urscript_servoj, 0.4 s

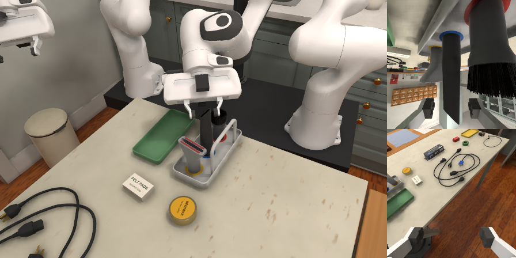R joints -25 -38 9 156 68 51 87, 477 -381 261, 59 51 -63, 62 -78 -6, 80. L joints -11 -44 74 158 -26 39 110, 357 98 129, 73 44 -53, -52 86 0, 48. Camera 855 353 599, -63 -37 -69, -45 89 -6
servoj([-0.4277, -0.6584, 0.1604, 2.7246, 1.1813, 0.8923, 1.5100]) # right
rq_move(0) # right
servoj([-0.1836, -0.7743, 1.2944, 2.7594, -0.4505, 0.6790, 1.9165]) # left
rq_move(101) # left

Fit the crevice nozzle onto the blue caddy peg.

servoj([-0.4276, -0.6596, 0.1607, 2.7254, 1.1817, 0.8914, 1.5101]) # right
servoj([0.0280, -0.8917, 1.1845, 2.6845, -0.2686, 0.9112, 1.7341]) # left
rq_move(0) # left
